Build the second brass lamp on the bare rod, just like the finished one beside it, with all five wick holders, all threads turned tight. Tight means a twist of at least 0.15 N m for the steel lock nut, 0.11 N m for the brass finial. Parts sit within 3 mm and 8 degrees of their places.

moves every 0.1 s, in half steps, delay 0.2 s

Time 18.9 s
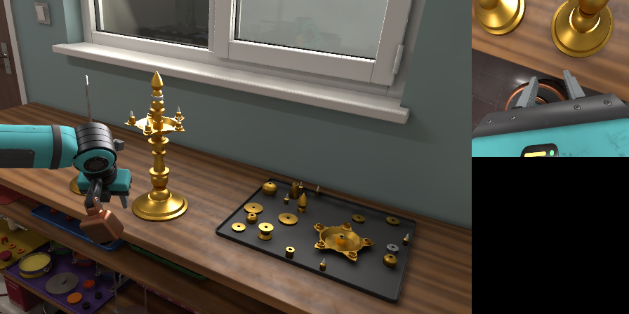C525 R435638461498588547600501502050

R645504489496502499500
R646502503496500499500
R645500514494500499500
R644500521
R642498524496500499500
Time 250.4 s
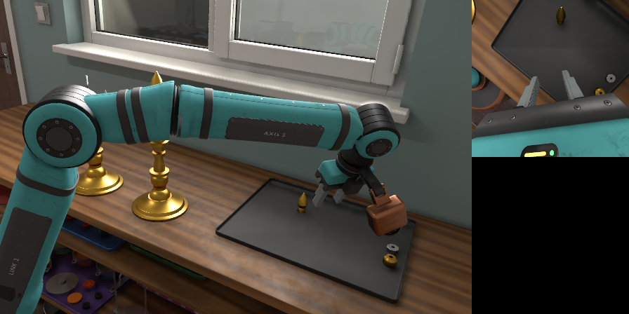C525 R565621445484591538592500539047

R626562473500494498500
R624564474500492498500
R612564478
R595564481500494500500
R565558485
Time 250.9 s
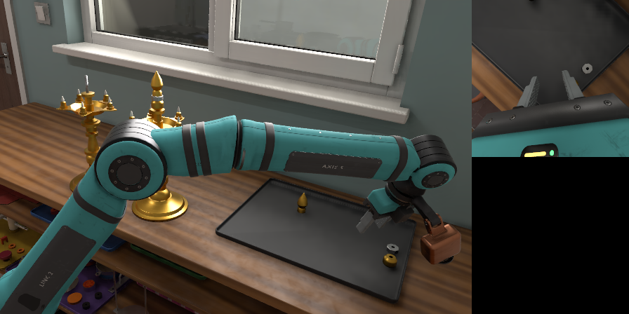C525 R591634440482591537590500544047

R535552491
R512538495
R501522498
hold
hold
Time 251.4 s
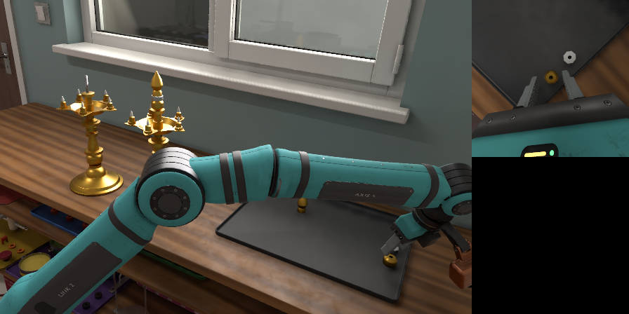C525 R602645438481591536589500546047

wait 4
R496496499
R496494499
hold
hold
hold
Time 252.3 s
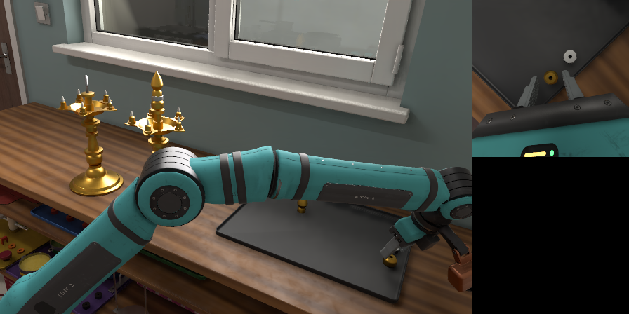C525 R602646439481591536589500546047

R497514497
R497528497
R497542497
R496542499
R496530499
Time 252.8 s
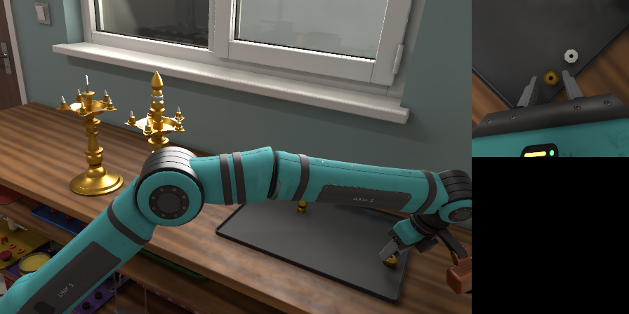C525 R602650438481591536589500546047

hold
hold
R499498498501498498460
R499498498501498498460
R498498499500500500460
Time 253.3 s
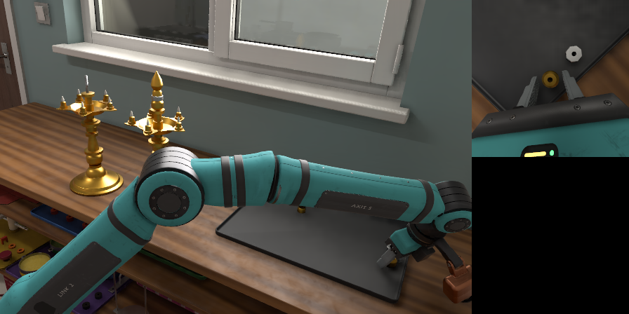C525 R602654438482591536589500546036

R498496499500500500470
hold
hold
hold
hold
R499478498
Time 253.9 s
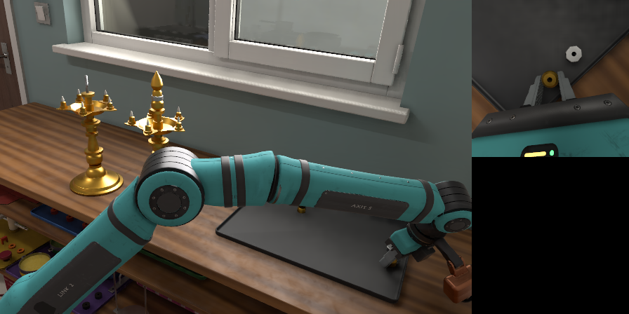C525 R602654439482591536589500546030

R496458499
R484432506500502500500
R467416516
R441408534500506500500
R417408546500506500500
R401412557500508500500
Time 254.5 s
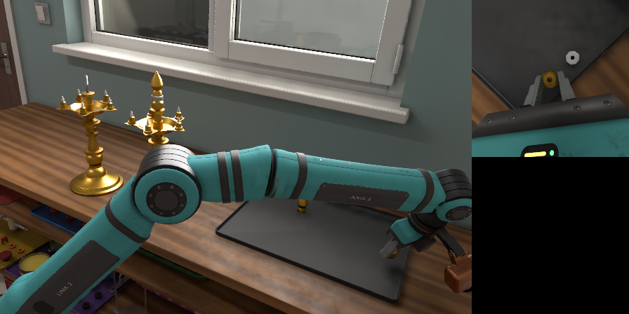C525 R599644440482591536589500545031

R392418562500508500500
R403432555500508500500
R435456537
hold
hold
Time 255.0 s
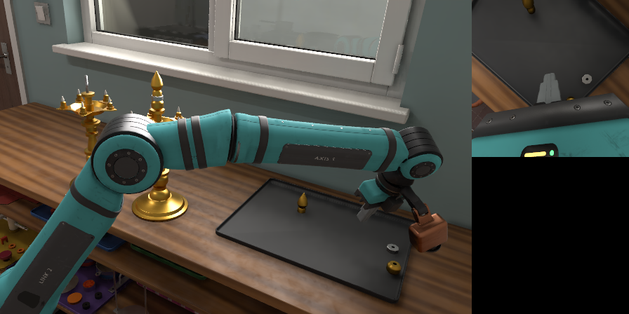C525 R579627452484592537592500540000

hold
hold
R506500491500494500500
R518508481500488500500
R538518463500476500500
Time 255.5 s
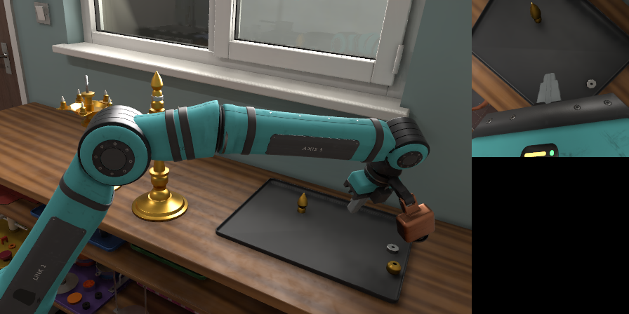C525 R578627453484591537592500540000

R555526449500468500540
R566530438500460500540
R571534434500456500540
R572534433500454500523
R570534433500456500500
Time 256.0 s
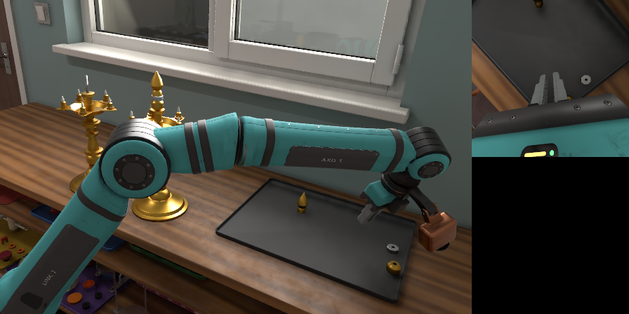C525 R588631445477592533582500557034

R561540442500460500500
R547548454500468500500
R530550472500480500500
R512548484
R502532494
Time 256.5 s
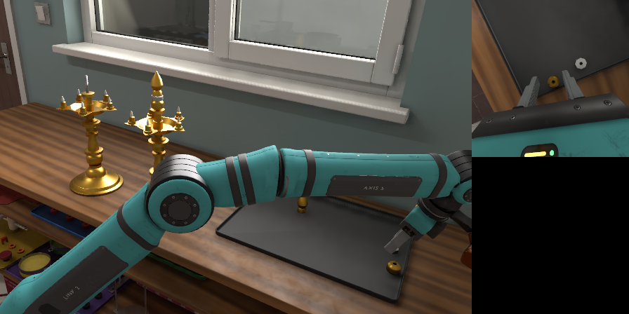C525 R601640433469592525563500578047

hold
hold
hold
R497514500
R496530502
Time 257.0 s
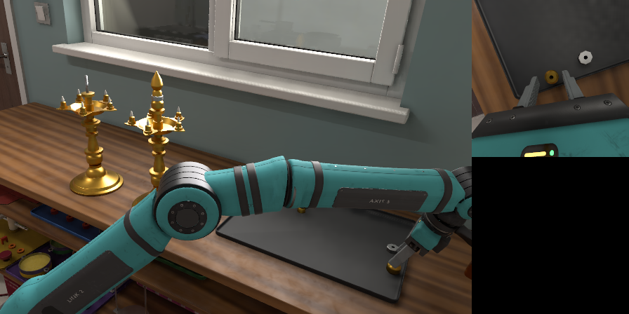C525 R602646432468592525561500579047

R496542502
R497542500
R497530497
hold
hold
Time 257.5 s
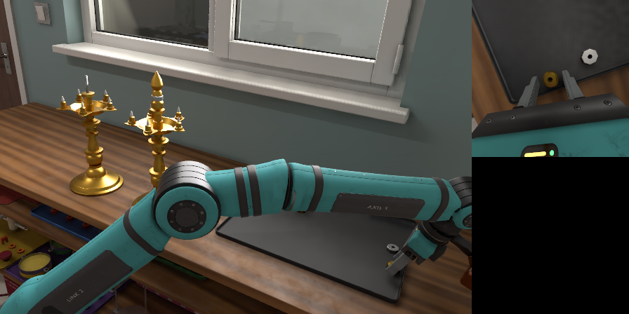C525 R602653432468591525561500579047

R497498497500500500460
R498496499500500500460
R498496499500500500466
hold
hold
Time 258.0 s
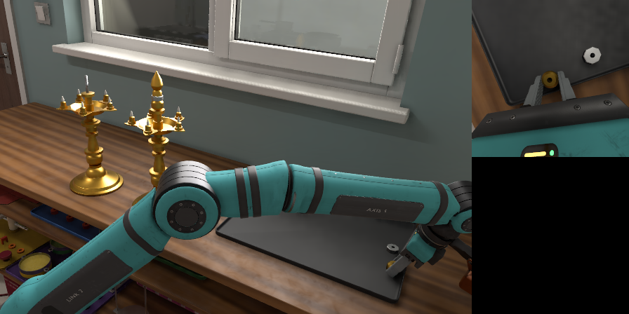C525 R602654432468592525561500579030

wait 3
R497478500
R494458500
R480432502501502498500
R461416506501504498500
R432410513500508500500
R404412522500510500500
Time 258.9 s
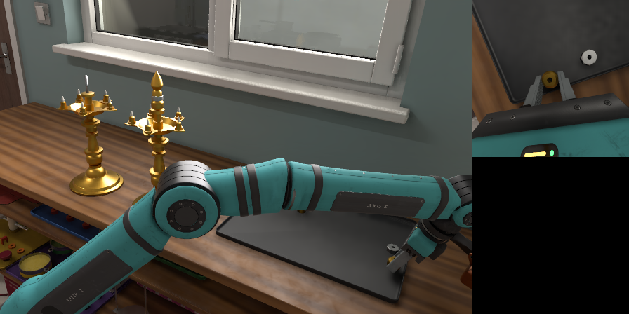C525 R601648433468592525562500579030

R383418526500514500500
R374422528500514500500
R371426528500516500500
R369430529500514500500
R369432529500514500500
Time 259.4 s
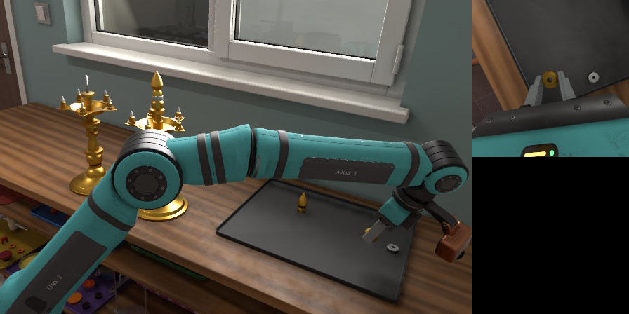C525 R578630438471592528569500573030

R367432528500514500500
R367432528500516500500
R368432530502516501500
R368432531502516501500
R369432530502514501500
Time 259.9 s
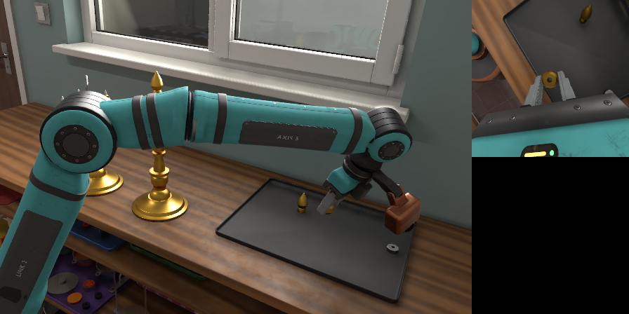C525 R554618444474592530576500565030

R368434527500514500500
R366432530500514500500
R368434530500516500500
R367434530500516500500
R367436531500516500500
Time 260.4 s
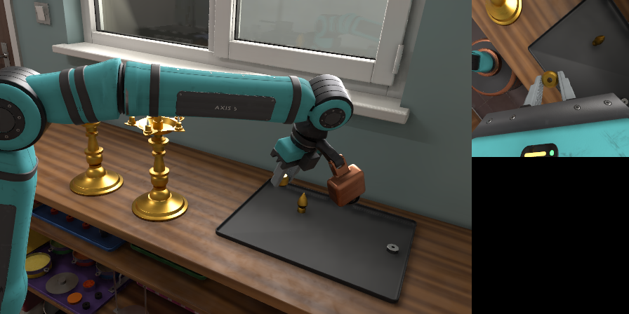C525 R525604451478592534583499556030

R366436533500516500500
R367436534500516500500
R368438537502514501500
R368440538502514501500
R367442538502514501500
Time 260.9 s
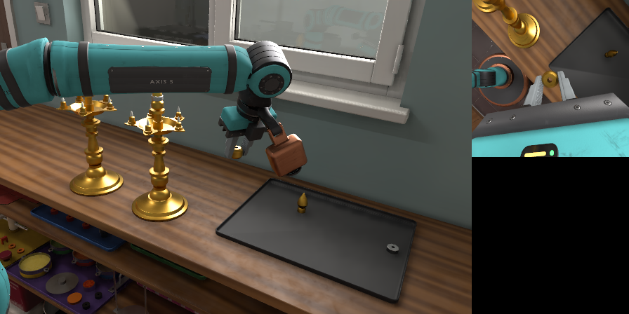C525 R500593457482592535588499547030

R366444541500516500500
R365446543500516500500
R366448544500516502500
R368450547502516502500
R368452552502516502500
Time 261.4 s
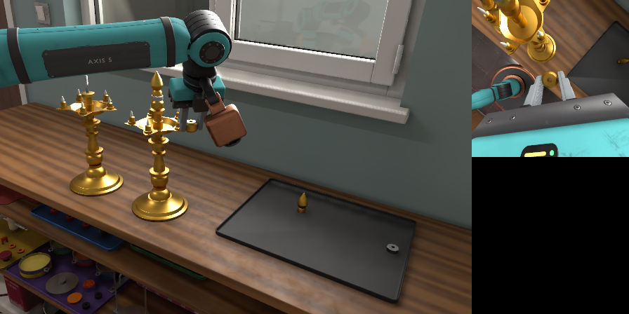C525 R474582466486592537593499537030

R369454557502516500500
R371456565502514500500
R376458570502514500500
R379462577502514500500
R383464583502514502500
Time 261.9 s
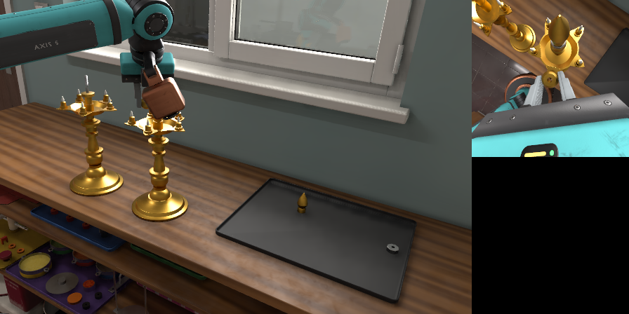C525 R447573478490592539597499526030

R386468592502514502500
R391470599502514502500
R395474603502514502500
R397476605502512502500
R400480609502512502500
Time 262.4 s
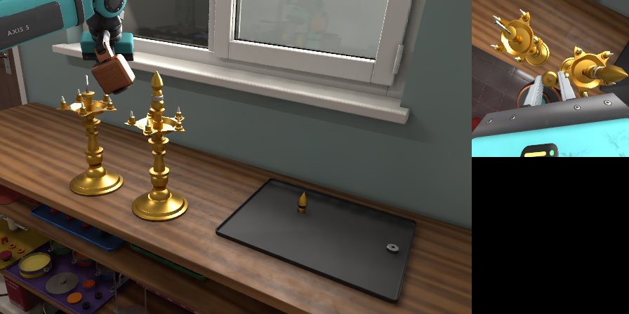C525 R424567496495592539599499515030

R403484607502512502500
R414492596502510500500
R429502578502508500500
R455514549
R476524524
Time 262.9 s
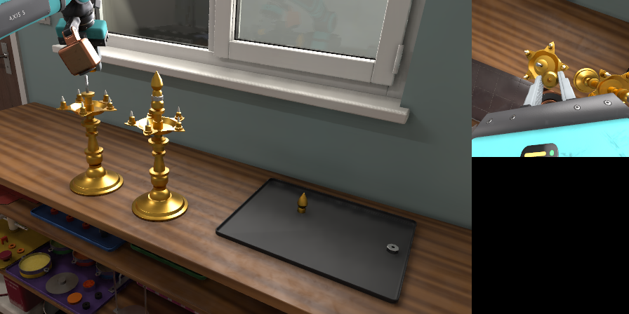C525 R405564517498592540600499506030

R493522509
hold
R500502500
hold
R500498498500502500500
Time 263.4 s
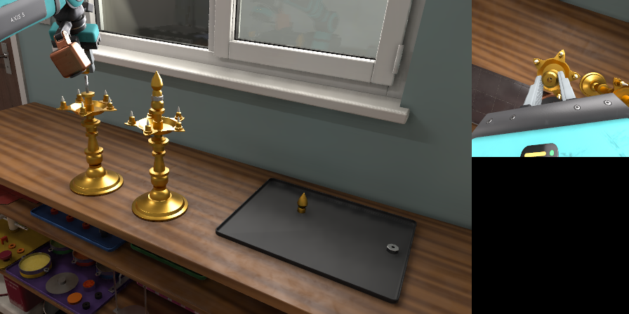C525 R400568521499591541600499505030

hold
hold
hold
R500498498
R500500498
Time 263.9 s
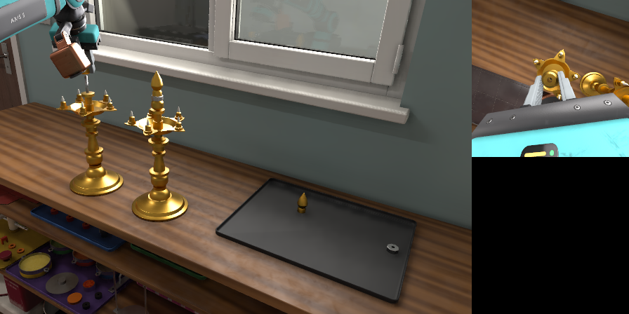C525 R400568521499591540600499504030

R500504498
R500508498
R500510498
R500510498
R500508498
hold
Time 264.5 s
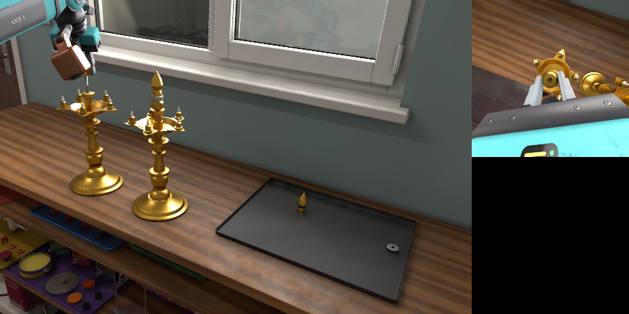C525 R400570522499591540600499504030

hold
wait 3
R501498496
hold
hold
hold
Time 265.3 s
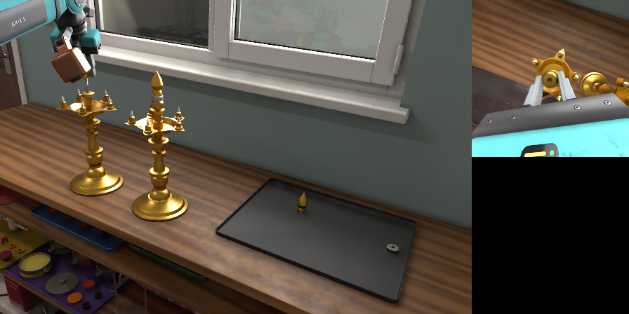C525 R401571521499591540600499504030

hold
R500512498
R500528498
R500546498
R500552498
R499544496
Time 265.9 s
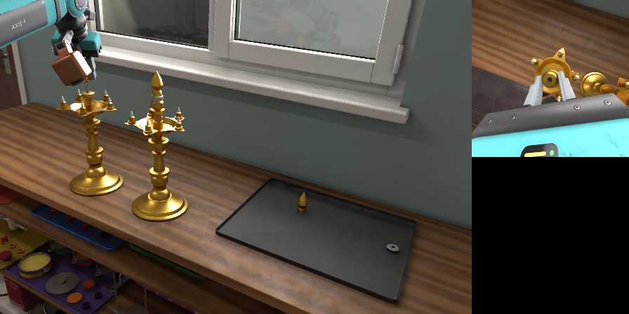C525 R401575521499591540600499504030

R500534498
R499518496
hold
hold
hold
